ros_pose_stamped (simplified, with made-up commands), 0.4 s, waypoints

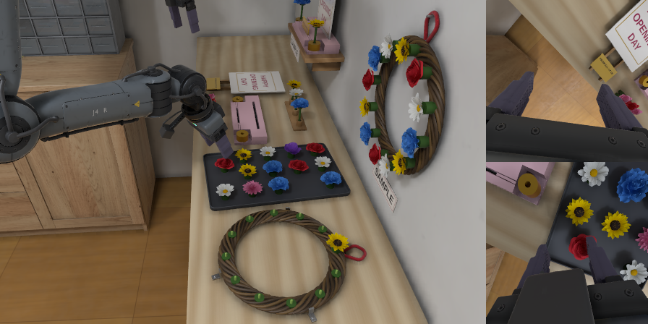R 347 -130 66, 37 10 -92, 26 -96 0, 56. L 445 405 176, 14 -7 -99, 27 -96 11, 94. Base. Camera 74 -872 644, 33 71 -62, 91 -41 0
right_pose: {position: {x: 0.3473, y: -0.1297, z: 0.0655}, orientation: {x: -0.972, y: -0.130, z: -0.192, w: 0.025}}
right_gripper: {position: 0.0564}
left_pose: {position: {x: 0.4449, y: 0.4052, z: 0.1762}, orientation: {x: 0.987, y: 0.142, z: 0.063, w: 0.046}}
left_gripper: {position: 0.0940}
base: {forward: 0.0000, left: 0.0000, turn_left: 0.000}

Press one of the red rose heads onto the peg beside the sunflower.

right_pose: {position: {x: 0.3502, y: -0.1539, z: 0.0655}, orientation: {x: -0.974, y: -0.114, z: -0.192, w: 0.022}}
right_gripper: {position: 0.0534}
left_pose: {position: {x: 0.4449, y: 0.4045, z: 0.1758}, orientation: {x: 0.987, y: 0.142, z: 0.062, w: 0.046}}
base: {forward: 0.0000, left: -0.0001, turn_left: 0.000}
